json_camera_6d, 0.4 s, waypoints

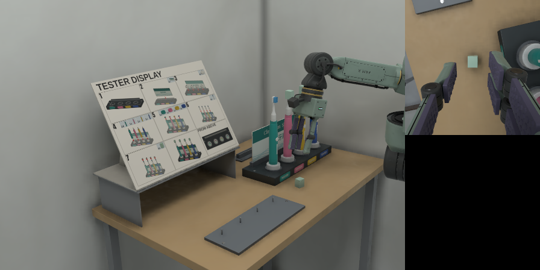R 297 31 1317, -17 97 16, -56 -23 80, 36. Base. Camera 1442, -4 -95 -31
{"arm": {"position": [0.297, 0.031, 1.317], "rotation": [-0.812, -0.042, -0.583, -0.559, -0.232, 0.796], "gripper": 0.036}, "base": [0.000, 0.000, 0.000]}

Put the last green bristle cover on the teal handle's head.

{"arm": {"position": [0.302, 0.134, 1.352], "rotation": [-0.811, -0.042, -0.584, -0.560, -0.235, 0.795], "gripper": 0.036}, "base": [0.000, 0.000, 0.000]}
